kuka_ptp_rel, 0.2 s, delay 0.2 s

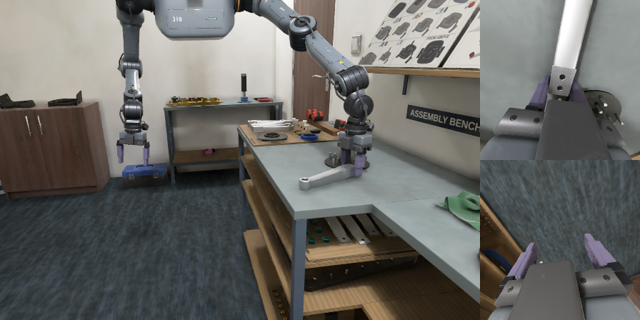R joints -42 12 -4 112 2 -68 21, 171 -295 -10, 4 -11 -99, -21 -97 10, 94. L joints 60 25 -109 17 -52 21 25, 544 461 18, 1 -2 -100, -93 -37 0, 43. Torso joints 538. Base. Camera 1425 -28 363, -94 13 -30, 15 99 -3

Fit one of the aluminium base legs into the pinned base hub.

R: PTP_REL {A1 0.08, A2 0.04, A3 -0.18, A4 -0.20, A5 0.13, A6 0.13, A7 0.03}
L: PTP_REL {A1 0.24, A2 -1.91, A3 -1.47, A4 -1.33, A5 -0.34, A6 0.40, A7 1.21}
SET_torso({t1 0.9})
